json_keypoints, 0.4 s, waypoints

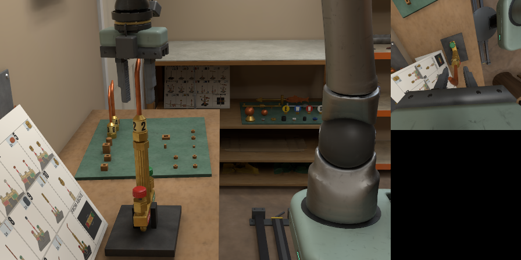R 445 102 290, -1 0 -100, -98 21 1, 36. Base. Camera 291 985 549, 5 -94 -35, -100 -5 -2
{"arm": {"points": [446.4, 101.6, 409.6, 472.1, 96.2, 289.2, 417.5, 107.7, 290.0]}, "base": [0.0, 0.0, 0.000]}

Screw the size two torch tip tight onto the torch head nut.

{"arm": {"points": [444.9, 101.8, 434.6, 472.1, 96.3, 314.5, 417.5, 107.8, 314.6]}, "base": [0.0, -0.4, 0.000]}
